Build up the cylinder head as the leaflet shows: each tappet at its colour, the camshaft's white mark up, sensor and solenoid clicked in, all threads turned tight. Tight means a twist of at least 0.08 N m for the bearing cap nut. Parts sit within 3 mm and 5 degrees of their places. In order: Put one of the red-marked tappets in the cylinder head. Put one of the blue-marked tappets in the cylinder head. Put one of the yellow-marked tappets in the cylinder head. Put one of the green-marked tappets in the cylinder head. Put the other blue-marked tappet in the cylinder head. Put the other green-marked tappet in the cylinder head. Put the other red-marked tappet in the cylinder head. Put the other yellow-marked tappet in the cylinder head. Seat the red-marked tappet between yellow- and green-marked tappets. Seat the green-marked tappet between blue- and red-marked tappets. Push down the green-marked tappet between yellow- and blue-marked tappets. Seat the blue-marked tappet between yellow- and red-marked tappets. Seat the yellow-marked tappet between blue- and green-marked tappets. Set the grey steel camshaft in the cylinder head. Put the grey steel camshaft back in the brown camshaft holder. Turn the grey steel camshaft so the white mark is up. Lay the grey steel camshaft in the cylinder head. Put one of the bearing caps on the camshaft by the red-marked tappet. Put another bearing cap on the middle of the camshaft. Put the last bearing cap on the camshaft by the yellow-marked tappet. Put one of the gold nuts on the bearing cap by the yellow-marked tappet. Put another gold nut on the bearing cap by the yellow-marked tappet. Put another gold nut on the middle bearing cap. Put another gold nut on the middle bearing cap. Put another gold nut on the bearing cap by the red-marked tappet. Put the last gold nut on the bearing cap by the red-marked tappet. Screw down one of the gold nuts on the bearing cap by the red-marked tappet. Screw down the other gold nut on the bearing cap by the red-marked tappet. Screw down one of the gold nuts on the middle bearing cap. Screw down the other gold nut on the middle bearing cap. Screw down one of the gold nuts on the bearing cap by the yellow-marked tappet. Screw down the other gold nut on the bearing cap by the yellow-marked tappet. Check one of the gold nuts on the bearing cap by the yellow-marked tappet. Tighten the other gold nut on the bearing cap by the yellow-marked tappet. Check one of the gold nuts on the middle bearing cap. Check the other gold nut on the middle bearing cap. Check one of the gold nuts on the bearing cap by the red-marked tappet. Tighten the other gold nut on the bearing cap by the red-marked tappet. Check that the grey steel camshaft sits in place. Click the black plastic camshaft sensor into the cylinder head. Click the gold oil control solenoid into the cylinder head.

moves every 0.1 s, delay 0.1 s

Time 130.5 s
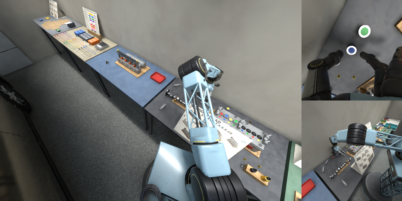C555 R631720423500600500486500401049t500462675i530624657m500535678r470624657e551592362

R500518499
R500510500
R500503501
hold
R500500500
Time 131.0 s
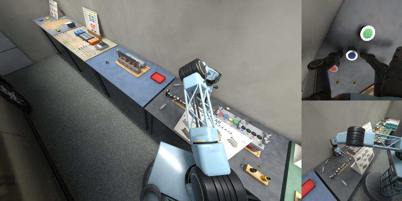C555 R631727424500600500486500401049t500462675i530624657m500535678r470624657e553597363

Rt500501500m500498500
Rt500505500m500495500
Rt500508500m500491500
Rt500510500m500489500
Rt500511500m500494500
Rt500502500m500496499r500499501
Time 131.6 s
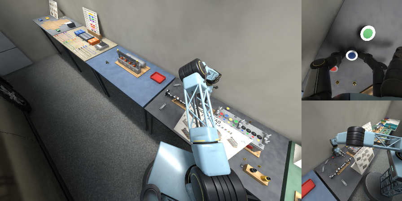C555 R631727423500600500486500401032t500470676i530624657m500526678r470624657e553597363

Rt500503499i500497503m500491497r500495504
Rt500506497i500492506m500484494r500493506
Rt500507497i500491508m500486495r500492506
Rt500510497i500492506m500486496r500492506
Ri500492506r500492506
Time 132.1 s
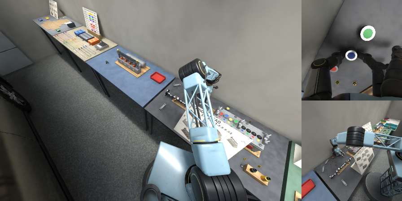C555 R631727423500600500486500401029t500471675i530617664m500524677r470617663e553597363

Ri500492505r500492505
Ri500492505r500492505
R500498500i500492505r500492505
R500492499i500492505m500485495r500492505
R501483499i500493504r500492504
